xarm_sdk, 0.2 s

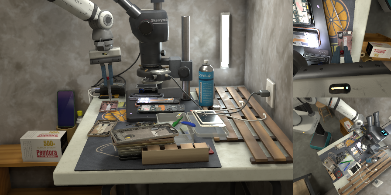R 57 719 106, 4 4 -100, -64 -77 -6, 10. Camera 1230 -196 450, -70 66 -27, 69 72 -4
arm.set_servo_cartesian([57.4, 719.0, 106.3, -176.7, -0.1, -39.6])
arm.set_gripper_position(75)

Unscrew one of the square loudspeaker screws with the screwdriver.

arm.set_servo_cartesian([58.4, 719.2, 107.1, -177.0, 1.6, -66.1])
arm.set_gripper_position(5)
